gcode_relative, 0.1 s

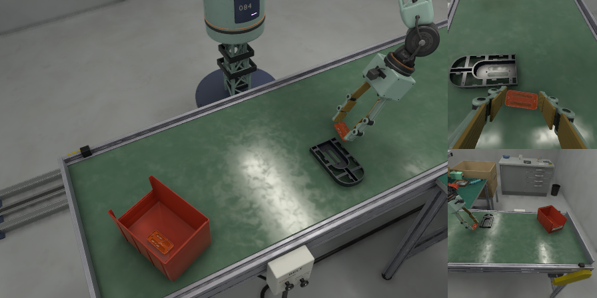R 880 -25 796, -10 -48 -87, -98 20 0, 76. Base. Camera 1517 -713 1719, -60 24 -76, 43 90 -6

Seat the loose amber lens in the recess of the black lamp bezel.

G91 G1 X0.2 Y-0.1 Z5.1 A0.0 B0.0 C0.0 S71.8
